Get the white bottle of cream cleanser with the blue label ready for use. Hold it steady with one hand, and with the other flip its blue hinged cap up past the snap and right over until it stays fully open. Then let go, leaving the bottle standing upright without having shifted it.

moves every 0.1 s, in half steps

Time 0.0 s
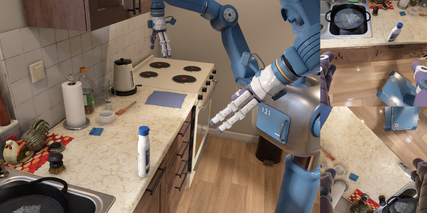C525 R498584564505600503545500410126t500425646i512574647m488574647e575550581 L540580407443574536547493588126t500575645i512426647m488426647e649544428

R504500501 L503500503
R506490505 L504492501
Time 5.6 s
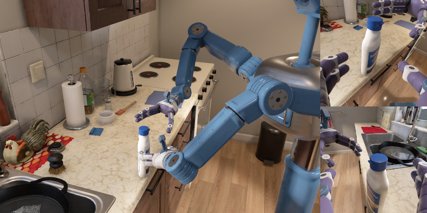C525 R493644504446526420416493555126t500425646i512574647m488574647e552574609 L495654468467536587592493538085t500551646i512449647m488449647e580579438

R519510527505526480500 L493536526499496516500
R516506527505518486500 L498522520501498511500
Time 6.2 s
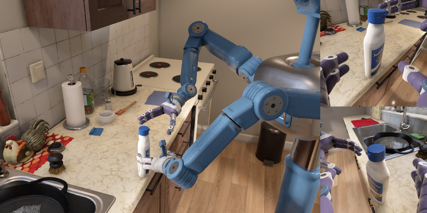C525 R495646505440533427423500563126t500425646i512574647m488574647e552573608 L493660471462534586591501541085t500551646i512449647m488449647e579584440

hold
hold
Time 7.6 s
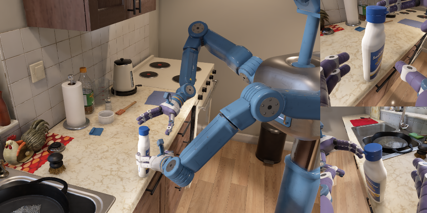C525 R493647506440534427423500564126t500425646i512574647m488574647e552572607 L492661475463534586592500540078t500546646i512451647m488451647e578587442

R476508518 L483528573501502499500t500491500i500508500m500508500
R471506517501500499500 L483528576t500503500i500502500m500502500
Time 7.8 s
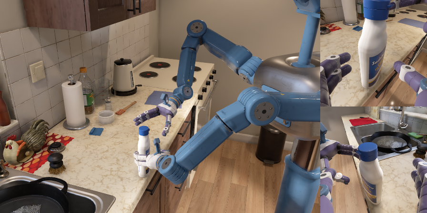C525 R489649507440534428423500564126t500425646i512574647m488574647e550570604 L488666484464535587592499539070t500542646i512455647m488455647e576592445

R473502516 L487524572501500499500t500494499i500508499m500508499
R477500517 L492520563t500496500i500505500m500505500
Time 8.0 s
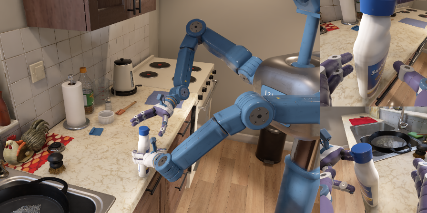C525 R486649507441534427422500563126t500425646i512574647m488574647e549569601 L486669491464535587592498539066t500541646i512458647m488458647e576597449

R487498515 L501512547t500489500i500512500m500512500
R494496513 L510504528t500488500i500512500m500512500
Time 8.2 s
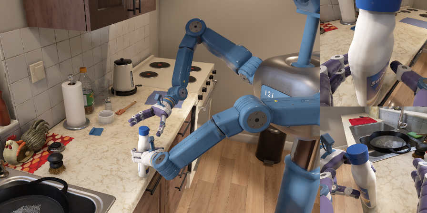C525 R484650507441534427422500563126t500425646i512574647m488574647e548568599 L484670494464534587592499539055t500536646i512464647m488464647e575601451

L515500516501500499500t500488500i500512500m500512500
R502496513 Lt500500499i500512500m500512500
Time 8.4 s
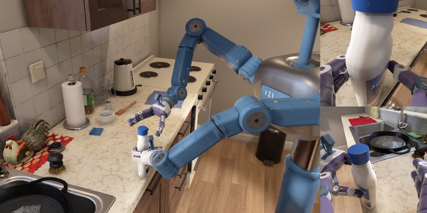C525 R484649507441534427423500563126t500425646i512574647m488574647e548567599 L483670495464534587592499539045t500532646i512470647m488468647e575602451

Lt500502500i500512500m500500499
Lt500488497i500506498m500507498
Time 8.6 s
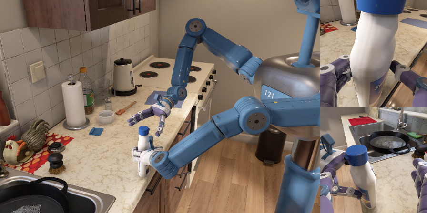C525 R484649507441534427423500563126t500425646i512574647m488574647e547567598 L483670495464534587592499539046t500535646i512475647m488470647e575602451

Lt500473492i500509496m500512496
Lt500465487i500515494m500519494
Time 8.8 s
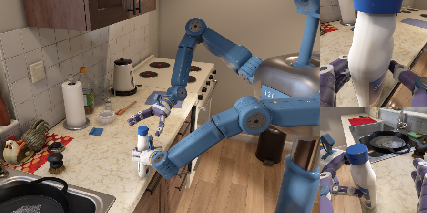C525 R484650507441534427423500563126t500425646i512574647m488574647e547567598 L483670495464534587592499539042t500531645i512473646m488470646e575602451

Lt500468488i500518494m500520494
Li500520494m500522494
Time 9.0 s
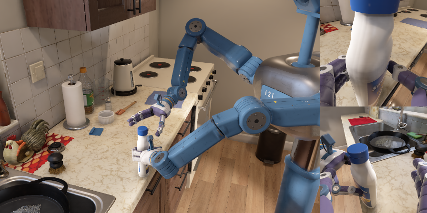C525 R484649507441534427423500563126t500425646i512574647m488574647e547567598 L483670495464534587592499539041t500530645i512472646m488470646e575602451

hold
Lt500471489
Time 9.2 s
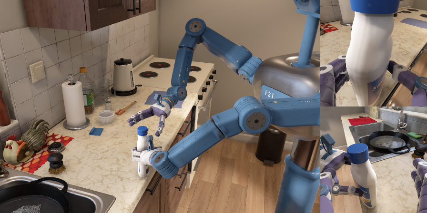C525 R484649507441534427423500563126t500425646i512574647m488574647e547567598 L483670495464534587592499539041t500530645i512473646m488470646e575602451

hold
hold
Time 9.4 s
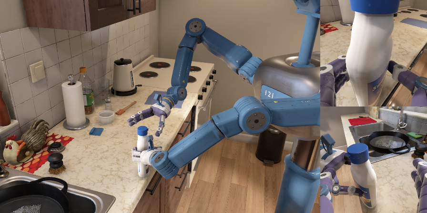C525 R484649507441534427423500563126t500425646i512574647m488574647e547567598 L483670495463534587592499539041t500530645i512473646m488470646e575602451

hold
R505498510
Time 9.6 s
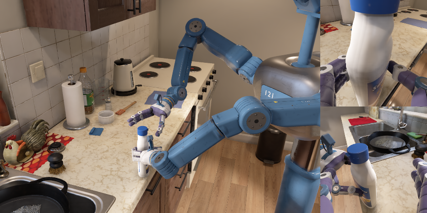C525 R484649507441534427423500563126t500425646i512574647m488574647e547567598 L483670495463534587592499539041t500530645i512473646m488470646e575602451

hold
hold
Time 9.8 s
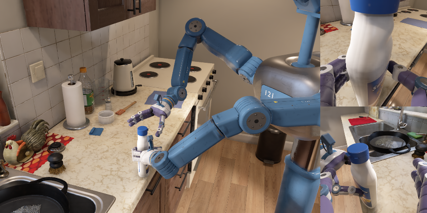C525 R484650507441534427423500563126t500425646i512574647m488574647e547567598 L483670495463534587592499539041t500530645i512473646m488470646e575602451

hold
hold
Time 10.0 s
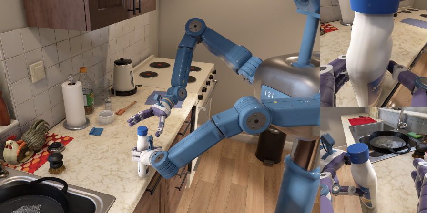C525 R484650507441534427423500563126t500425646i512574647m488574647e547567598 L483670495463534587592499539041t500530645i512473646m488470646e575602451

R480494517500496500500
R454490521500490500500
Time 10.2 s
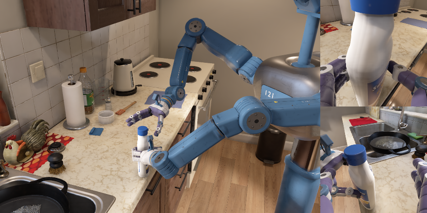C525 R480649507442534426421500561126t500425646i512574647m488574647e547567597 L483670495463534587592499539041t500530645i512473646m488470646e575602451

R450492517503486500500
R461492508503488500500
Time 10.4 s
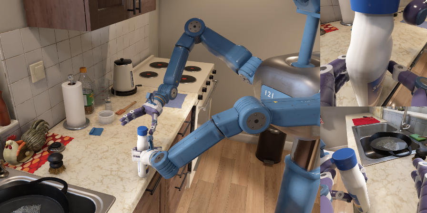C525 R476649508445534424419500558126t500425646i512574647m488574647e546567596 L483670495463534586592499539041t500530645i512473646m488470646e575602451

R478488504
R490482505500498500500
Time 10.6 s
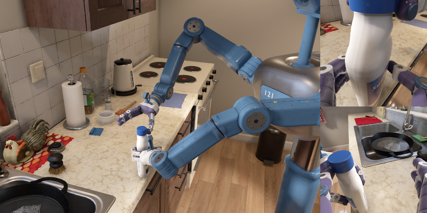C525 R473648507449535422416500555126t500423645i512574647m488574647e545565593 L483670495463534587592499539041t500530645i512472646m488469646e575602451

R495478509
R496478510t500503501
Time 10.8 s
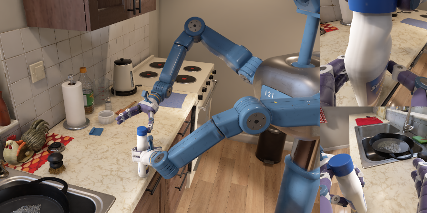C525 R473647507449535421416500554126t500422644i512574647m488574647e546565593 L483670495464534587592499539041t500529645i512472646m488469646e575602451

R496478510t500504502
R495474509t500505502 Lt500473490i500522493
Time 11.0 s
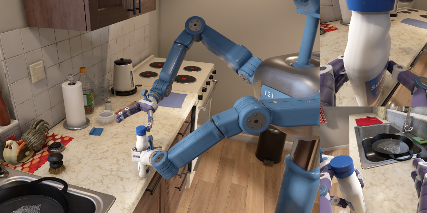C525 R472644507449535421416499554126t500422644i512574647m488574647e546564594 L483670495464534587592498539041t500529645i512471647m488469646e575602451

R492470509
R488468508t500506503
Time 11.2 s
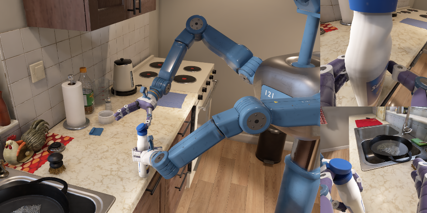C525 R471641507449534421416500554126t500426646i512574647m488574647e547563594 L483670495464534587592499539041t500529645i512472646m488469646e575602451

R481470507t500502501
R473472506t500499500
